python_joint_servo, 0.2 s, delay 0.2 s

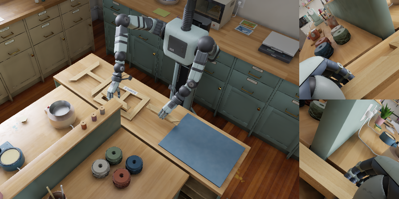R joints 119 21 31 95 12 12 -11, 615 -106 66, 7 32 -94, 100 0 8, 34, tips 13 16 104, 17 62 105, 4 62 105, -10 62 102. L joints 138 8 -9 119 -23 21 -5, 529 193 86, 11 -32 -94, -99 -4 -10, 34, tips 13 -14 105, 17 -61 106, 3 -61 105, -11 -60 102. Torso joints 733. Base. Camera 1417 712 1303, -56 -39 -73, -62 78 6
right.servo_j([2.085, 0.362, 0.543, 1.652, 0.215, 0.202, -0.194])
right.gripper.move(0.034)
right.move_thumb(0.013, 0.016, 0.104)
right.move_index(0.017, 0.062, 0.105)
right.move_middle(0.004, 0.062, 0.105)
right.move_ring(-0.010, 0.062, 0.102)
left.servo_j([2.411, 0.141, -0.154, 2.071, -0.404, 0.375, -0.084])
left.gripper.move(0.034)
left.move_thumb(0.013, -0.014, 0.105)
left.move_index(0.017, -0.061, 0.106)
left.move_middle(0.003, -0.061, 0.105)
left.move_ring(-0.011, -0.060, 0.102)
torso.move(0.733)
base.move(0.000, 0.000, 0.000)

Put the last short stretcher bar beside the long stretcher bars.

right.servo_j([2.085, 0.361, 0.544, 1.652, 0.217, 0.202, -0.194])
right.gripper.move(0.019)
right.move_thumb(0.013, 0.029, 0.102)
right.move_index(0.017, 0.055, 0.104)
right.move_middle(0.004, 0.059, 0.104)
right.move_ring(-0.010, 0.060, 0.101)
left.servo_j([2.411, 0.142, -0.155, 2.071, -0.405, 0.374, -0.085])
left.gripper.move(0.020)
left.move_thumb(0.012, -0.017, 0.104)
left.move_index(0.017, -0.059, 0.105)
left.move_middle(0.004, -0.060, 0.105)
left.move_ring(-0.010, -0.060, 0.102)
base.move(-0.010, -0.115, 0.002)
